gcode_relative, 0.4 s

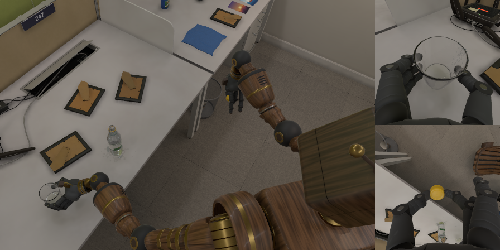R 714 -40 1036, 0 0 -100, -100 -3 0, 24, tips 0 -22 144, 23 78 146, 0 19 146, -23 78 146. L 495 791 818, 11 88 -47, 99 -13 -1, 67, tips 0 45 145, 23 -39 146, 0 -39 146, -23 -38 147. Camera -78 470 2086, 53 -22 -82, -25 -96 9

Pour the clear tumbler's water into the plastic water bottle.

T1 G91 G1 X-1.3 Y-1.6 Z-0.5 A0.0 B0.0 C-0.1 S9.1
T2 G91 G1 X1.1 Y-0.3 Z-19.5 A0.0 B0.1 C0.1 S52.0
